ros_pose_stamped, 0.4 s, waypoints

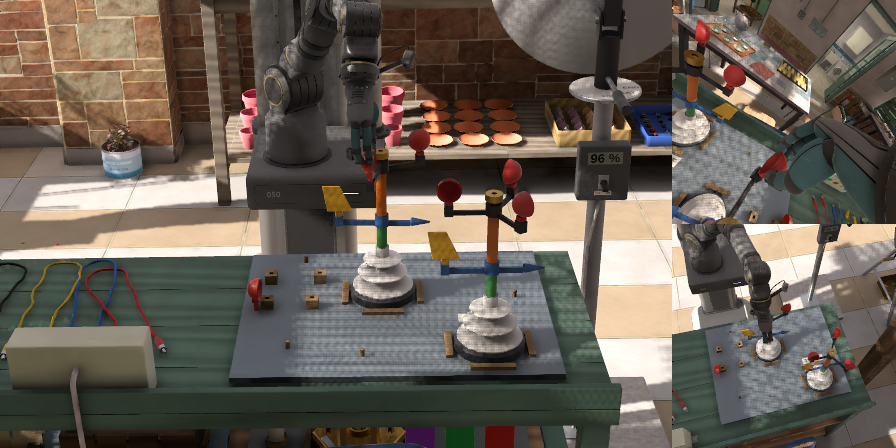R 598 164 1176, -4 12 -99, 98 -21 -6, 24, tips 13 21 104, 18 58 105, 3 56 105. Base. Camera 2282 190 1891, -89 -4 -45, -3 100 -3
pose: {position: {x: 0.5979, y: 0.1642, z: 1.1762}, orientation: {x: -0.778, y: -0.625, z: -0.021, w: 0.058}}
gripper: {position: 0.0237}
thumb: {thumb_x: 0.0126, thumb_y: 0.0210, thumb_z: 0.1040}
index: {index_x: 0.0183, index_y: 0.0581, index_z: 0.1051}
middle: {middle_x: 0.0030, middle_y: 0.0564, middle_z: 0.1052}
base: {forward: 0.0000, left: 0.0000, turn_left: 0.000}

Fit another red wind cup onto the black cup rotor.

pose: {position: {x: 0.5978, y: 0.1683, z: 1.1608}, orientation: {x: -0.780, y: -0.625, z: 0.006, w: 0.040}}
gripper: {position: 0.0085}
thumb: {thumb_x: 0.0147, thumb_y: 0.0407, thumb_z: 0.0981}
index: {index_x: 0.0172, index_y: 0.0452, index_z: 0.1010}
middle: {middle_x: 0.0038, middle_y: 0.0472, middle_z: 0.1022}
base: {forward: 0.0000, left: 0.0002, turn_left: 0.000}
